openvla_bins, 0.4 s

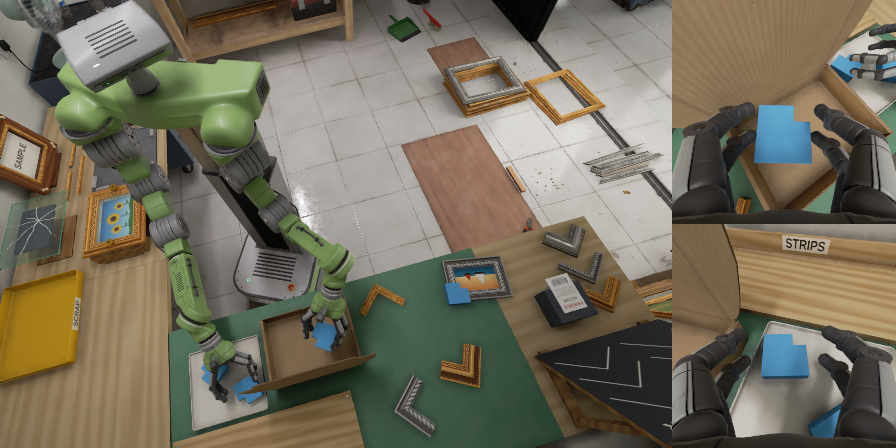R -293 488 994, 47 87 18, -85 50 -18, 85, tips 18 -50 146, 18 50 147, -18 50 147, -18 -50 147. L -40 326 954, -18 91 38, -94 -27 22, 66, tips 18 41 146, 18 -40 147, -18 -41 147, -18 41 147. Base. Camera 1162, -8 -45 -89

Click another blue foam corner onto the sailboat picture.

136 149 145 128 128 128 170 128 128 128 128 128 128 128 128 128 128 128 128 128 128 128 128 128 128 133 128 128 128 128 128 128 128 128 128 128 128 128 128 128 128
